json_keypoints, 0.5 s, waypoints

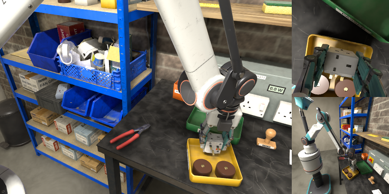R 577 -338 10, 16 6 -98, 35 -94 0, 55. Camera 28 -362 493, 75 38 -54, 46 -89 2
{"arm": {"points": [557.4, -345.8, 128.4, 563.7, -303.0, 10.3, 589.8, -373.4, 10.1]}}

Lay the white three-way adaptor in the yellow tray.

{"arm": {"points": [557.4, -345.8, 104.1, 565.4, -308.5, -13.9, 587.3, -367.4, -14.3]}}
